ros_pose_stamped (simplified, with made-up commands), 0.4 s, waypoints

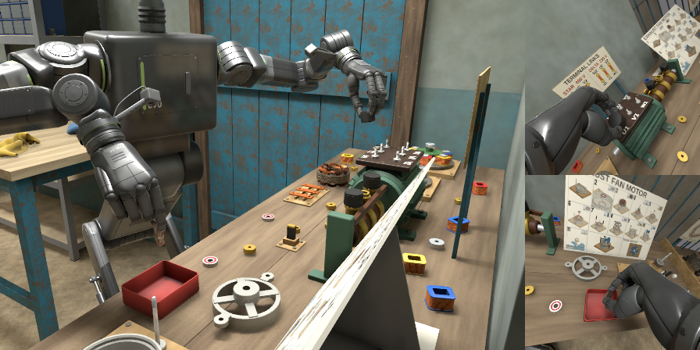R 434 -210 135, 2 27 -96, 100 -8 0, 3, tips 16 34 124, 17 59 125, 7 45 63, -10 42 56, -22 42 51. L 397 362 251, 32 -12 -94, -93 15 -34, 25, tips 15 -26 124, 24 -66 125, 6 -66 125, -10 -43 56, -22 -42 51. Camera 1002 -451 414, -74 60 -32, 63 78 1
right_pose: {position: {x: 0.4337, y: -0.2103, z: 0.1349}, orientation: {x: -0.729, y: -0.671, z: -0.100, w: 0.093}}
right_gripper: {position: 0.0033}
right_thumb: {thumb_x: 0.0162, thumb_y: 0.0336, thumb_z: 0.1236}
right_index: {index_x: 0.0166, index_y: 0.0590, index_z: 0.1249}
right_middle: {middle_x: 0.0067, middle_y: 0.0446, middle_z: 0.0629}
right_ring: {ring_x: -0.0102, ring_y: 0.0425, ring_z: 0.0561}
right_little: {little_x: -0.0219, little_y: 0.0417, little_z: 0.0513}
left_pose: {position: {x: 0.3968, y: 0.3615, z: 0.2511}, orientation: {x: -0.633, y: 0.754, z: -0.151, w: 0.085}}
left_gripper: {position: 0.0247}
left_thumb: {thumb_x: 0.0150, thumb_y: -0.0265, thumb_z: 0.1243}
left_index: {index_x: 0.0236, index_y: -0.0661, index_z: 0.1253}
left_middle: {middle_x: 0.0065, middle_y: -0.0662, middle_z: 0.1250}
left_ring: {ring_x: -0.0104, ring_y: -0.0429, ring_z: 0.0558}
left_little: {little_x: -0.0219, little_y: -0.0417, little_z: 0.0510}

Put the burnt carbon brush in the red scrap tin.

right_pose: {position: {x: 0.4362, y: -0.2181, z: 0.1084}, orientation: {x: -0.732, y: -0.668, z: -0.101, w: 0.093}}
right_gripper: {position: 0.0000}
right_thumb: {thumb_x: 0.0182, thumb_y: 0.0487, thumb_z: 0.1186}
right_index: {index_x: 0.0186, index_y: 0.0447, index_z: 0.1200}
right_middle: {middle_x: 0.0066, middle_y: 0.0446, middle_z: 0.0628}
right_ring: {ring_x: -0.0106, ring_y: 0.0420, ring_z: 0.0566}
right_little: {little_x: -0.0212, little_y: 0.0408, little_z: 0.0520}
left_pose: {position: {x: 0.3972, y: 0.3616, z: 0.2510}, orientation: {x: -0.633, y: 0.754, z: -0.151, w: 0.084}}
left_gripper: {position: 0.0096}
left_thumb: {thumb_x: 0.0161, thumb_y: -0.0464, thumb_z: 0.1183}
left_index: {index_x: 0.0224, index_y: -0.0570, index_z: 0.1223}
left_middle: {middle_x: 0.0058, middle_y: -0.0592, middle_z: 0.1230}
left_ring: {ring_x: -0.0105, ring_y: -0.0431, ring_z: 0.0553}
left_little: {little_x: -0.0215, little_y: -0.0417, little_z: 0.0511}
